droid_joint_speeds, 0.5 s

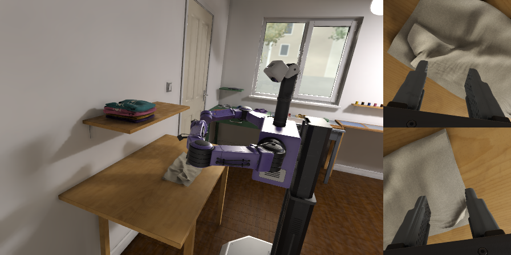R joints 97 51 83 106 55 94 35, 540 -196 105, 23 2 -97, -13 -99 -5, 48. L joints 93 36 89 110 -67 -104 -49, 488 76 111, 22 -1 -98, 40 -91 10, 51. Torso joints 646. Base. Camera 103 1086 638, 34 -89 -29, -92 -37 7

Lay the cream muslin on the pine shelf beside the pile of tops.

[0.02, -0.07, -0.07, -0.19, 0.12, -0.07, -0.66, 0.49, 0.05, -0.24, -0.05, -0.13, 0.06, 0.09, 0.72, 0.46, -0.002, 0.000, 0.000, 0.000]
